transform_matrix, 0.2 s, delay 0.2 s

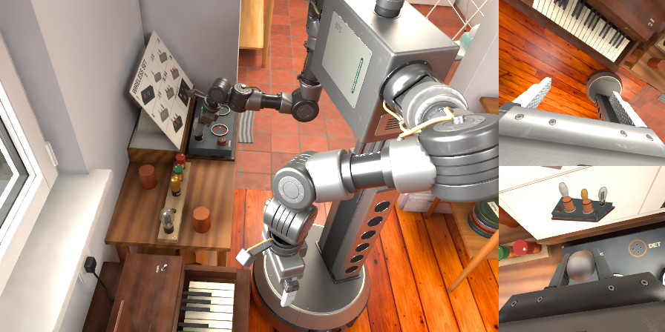R 462 -375 868, 40 -12 -91, -30 -95 0, 39. L 449 446 1169, 0 0 -100, 0 -100 0, 110. Base. Camera 670 821 1941, -24 -65 -73, -96 28 6
right matrix: 0.865 -0.298 0.403 0.462 -0.271 -0.954 -0.125 -0.375 0.422 -0.001 -0.907 0.868; gripper: 0.039
left matrix: 1.000 0.000 0.001 0.449 0.000 -1.000 -0.001 0.446 0.001 0.001 -1.000 1.169; gripper: 0.110
base: 0.000 0.000 0.000

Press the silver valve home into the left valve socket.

right matrix: 0.870 -0.298 0.394 0.460 -0.274 -0.955 -0.116 -0.374 0.410 -0.007 -0.912 0.851; gripper: 0.029
left matrix: 1.000 0.000 0.000 0.450 0.000 -1.000 0.000 0.445 0.000 0.000 -1.000 1.169
